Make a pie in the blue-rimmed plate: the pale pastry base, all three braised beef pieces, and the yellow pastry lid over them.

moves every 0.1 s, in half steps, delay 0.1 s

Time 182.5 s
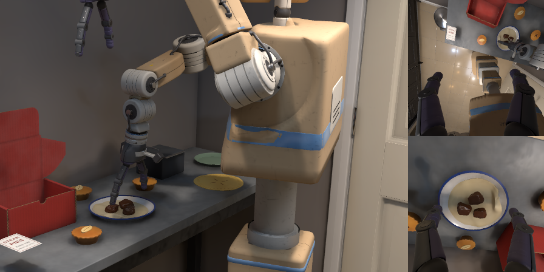C514 R456652672489599506453500412126t500425646i500574647e496560704 L443545612499600501530500595126t500575646i500426647e493489579

R516498514t500512500i500489500
R530498529500498500500t500513500i500488500
R551498552499496497500t500512500i500489500
R568496569498494495500t500508500i500490500e530490582
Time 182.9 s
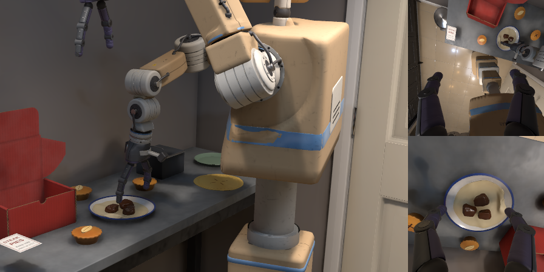C514 R461652677489599505454500411108t500438646i500562647e498560712 L443545612499600501530500595126t500575646i500426647e493489579

R578498580498494495500t500506500i500489500
R581498581498492495500t500505500i500489500
R582498580496492494500t500505500i500489500
R583498582497492492500t500506500i500489497
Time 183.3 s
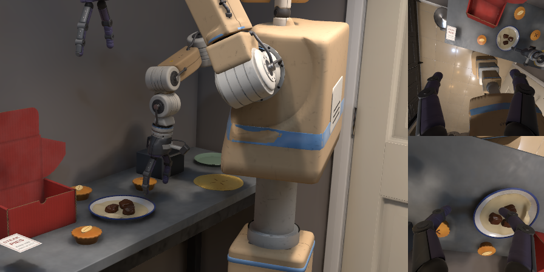C514 R477652694492600503459499409088t500445646i500550647e509558731 L444545612499600501530500596126t500575646i500426647e493489579

R581498581499494493500t500507500i500489493
R583498582498494495500t500508500i500488487
R580498581498492495500t500508497i500488486e585488568
R580498581499492493500t500508494i500490490e586488557
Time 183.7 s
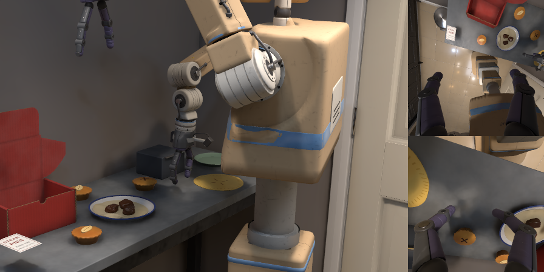C514 R494652712495600501463499407063t500454646i500534635e526557748 L444545612499600500530500596126t500575646i500426647e493489579

R574498574499492493500t500508491i500497495e584488547
R569504569498492495500t500510489i500497499
R559516558t500511490
R549528547501498498500t500508497i500498500
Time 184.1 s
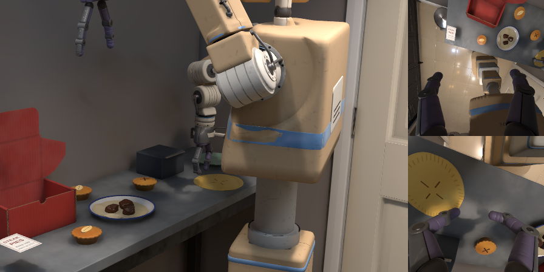C514 R508653726498600499468499405045t500467634i500529631e544556756 L444545612499600500530500596126t500575646i500426647e493489579

R536534532t500496505i500497499
R523532522t500496503i500499500
R515524511t500500495i500501500
R509516504t500505493i500501500
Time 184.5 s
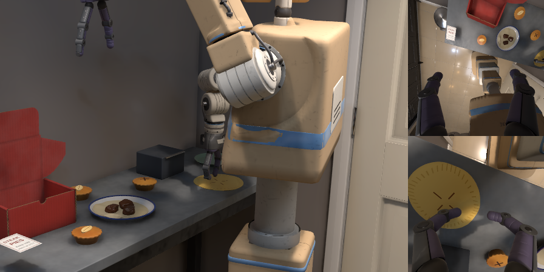C514 R514660732499600499468499405044t500466635i500527630e549558758 L444545612499600500530500596126t500575646i500426647e493489579

R504506502t500505495i500501500
Rt500499500i500499500
Rt500501499i500498499
Rt500502500i500500501
Ri500501500
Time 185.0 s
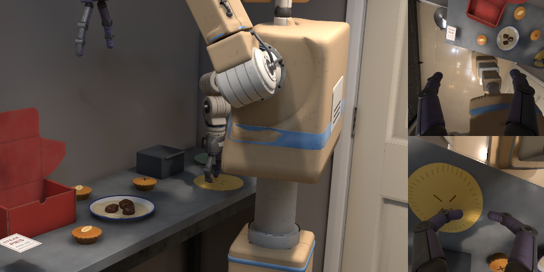C514 R514662732499600500468499405041t500469630i500527630e550559758 L444545612499600500530500595126t500575646i500426647e493489579

hold
R500496496
R501496494
hold
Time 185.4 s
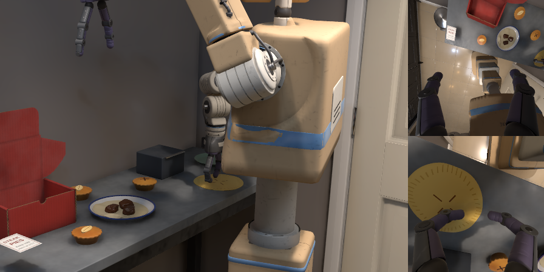C514 R514661732499600500468499405040t500472630i500528630e550559758 L444545612499600500530500595126t500575646i500426647e493489579

hold
hold
R501504498
R500518496
R500528496
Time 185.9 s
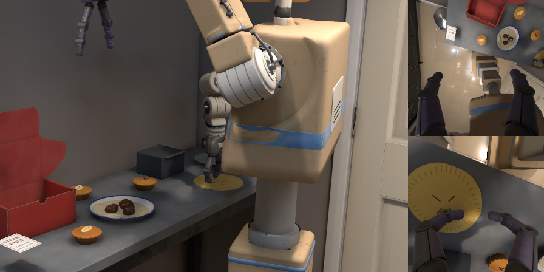C514 R514663732499600500468499405040t500472630i500528630e549560757 L444545612499600500530500595126t500575646i500426647e493489579

R501530494
R500524496500500500500
R500518496
R500512496
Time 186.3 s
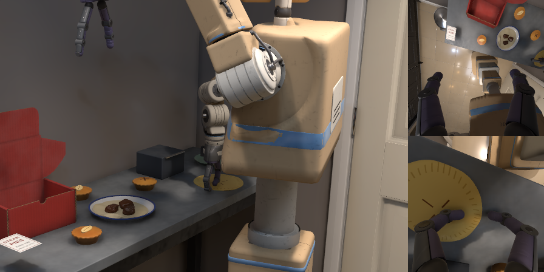C514 R514669731500600500468500405039t500472629i500528630e547563756 L444545612499600500530500595126t500575646i500426647e493489579

Rt500499501
R502506496t500500502i500500501
hold
Rt500500503i500501502
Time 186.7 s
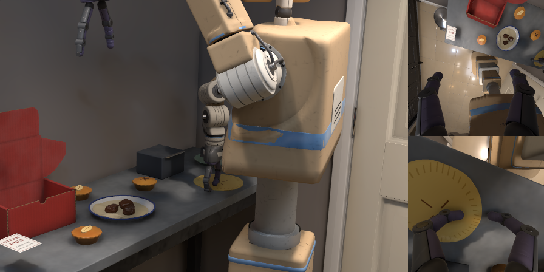C514 R514669731499600500468500405040t500471628i500528629e547563756 L444545612499600500530500596126t500575646i500426647e493489579

hold
Rt500500504i500501503
R501504498t500499502i500496501
Ri500496501
R501504498i500495500
R501502498i500496501
Ri500496501
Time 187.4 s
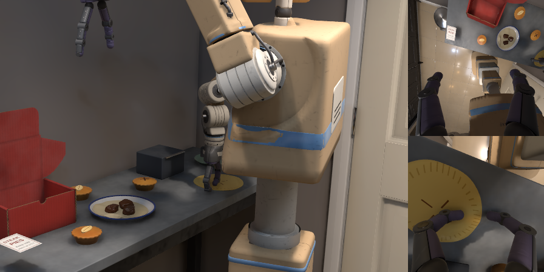C514 R514669731499600500468500405036t500471629i500524630e547563756 L444545612499600500530500596126t500575646i500426647e493489579

Ri500496501
Ri500496501
Ri500495500
R501500498i500495500
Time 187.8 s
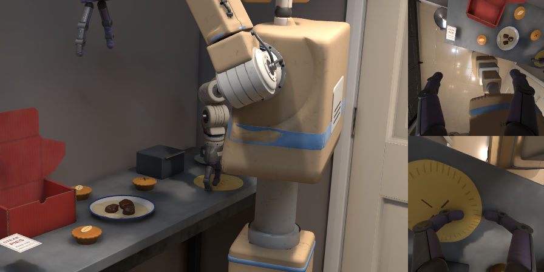C514 R514669731499600500468500405032t500471629i500520630e547563756 L444545612499600500530500595126t500575646i500426647e493489579

Ri500495500
Ri500496500
Ri500495500
hold
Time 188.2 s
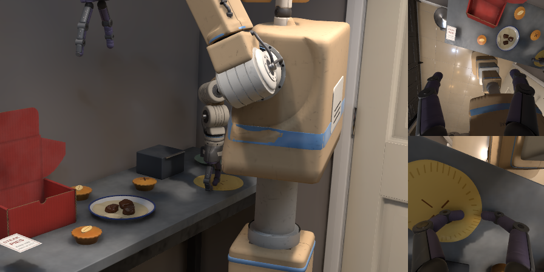C514 R514669731499600500468500405027t500472629i500515630e547563756 L444545612499600500530500596126t500575646i500426647e493489579

R502502496i500495500
Ri500495500
hold
R501502498i500495500
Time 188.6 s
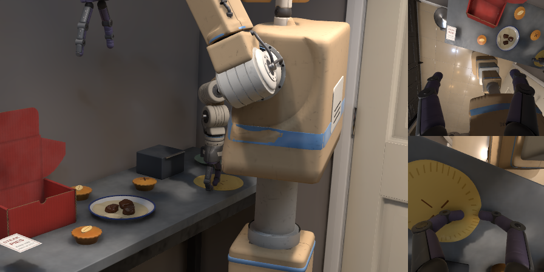C514 R514669731499600500468500405022t500471629i500510630e547563756 L444545612499600500530500596126t500575646i500426647e493489579

Ri500495500
hold
Ri500495500
Ri500496501
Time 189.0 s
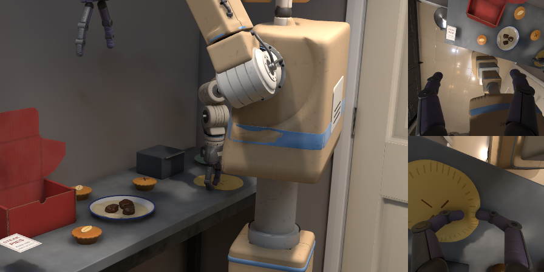C514 R514669731499600500468500405017t500472628i500505630e547563756 L444545612499600500530500596126t500575646i500426647e493489579

Ri500496501
Rt500507501i500499499
Rt500510500i500496497
Rt500512499i500493495
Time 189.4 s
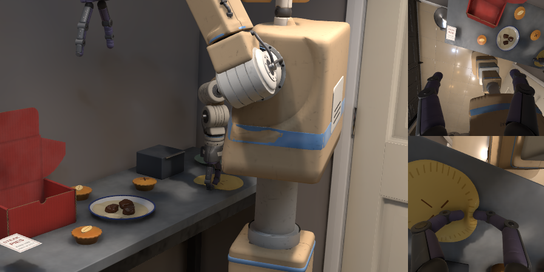C514 R514669731499600500468500405011t500474628i500502630e547563756 L444545612499600500530500596126t500575646i500426647e493489579

Rt500509499i500491495
Rt500506499i500492496
Rt500506500
Ri500492496
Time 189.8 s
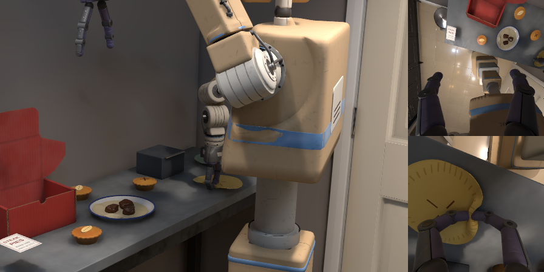C514 R514669731499600500468500405001t500482628i500499628e547563756 L444545612499600500530500595126t500575646i500426647e493489579

Rt500507499
hold
R502494496i500491495
R502482496
R501466498t500507498
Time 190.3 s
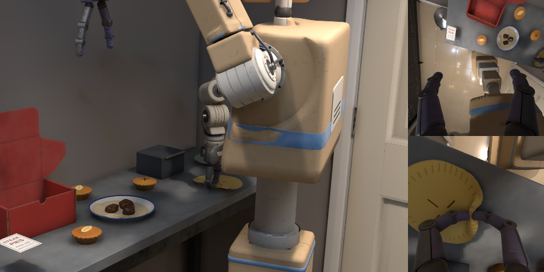C514 R514668731499600500468499405000t500482629i500500630e547563756 L444545612499600500530500596126t500575646i500426647e493489579

R503454499t500507497
R505442504
R506428507501498503500t500507497
R506416511
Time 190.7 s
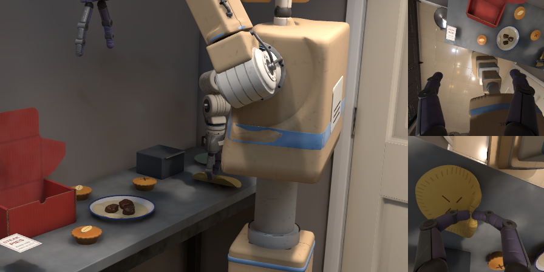C514 R514657732498600500469499405000t500483629i500500630e552557758 L444545612499600500530500595126t500575646i500426647e493489579

R509408515501496503500
R507402519501496503500
R507398519501498503500
R490402507501498503500e512454499
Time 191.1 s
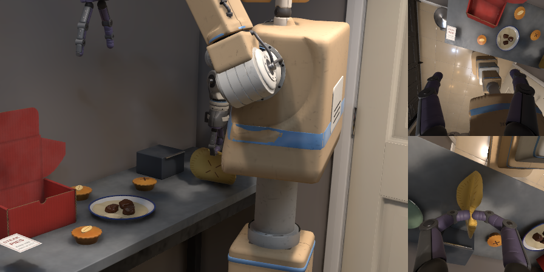C514 R515637736495600500471499404000t500483630i500500630e561550760 L444545612499600500530500596126t500575646i500426647e493489579

R466414489503496503500e470440493
R439436470503494503500e435440488
R421464452503496503500e410452481
R415482445501496503500e401466472
